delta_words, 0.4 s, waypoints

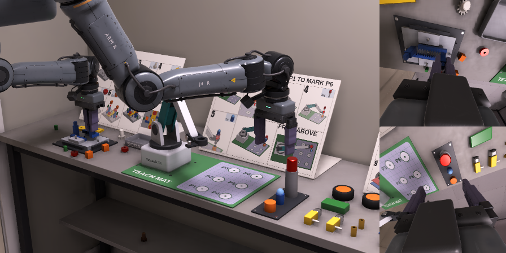R 207 568 1478, 0 100 0, 63 0 -77, 94. L -347 661 1923, 0 100 0, 79 0 -62, 13. Base. Camera 732, -1 33 94, 100 3 0

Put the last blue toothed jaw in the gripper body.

R up 1 L down 10 tipaway 0 close 13 B500500500
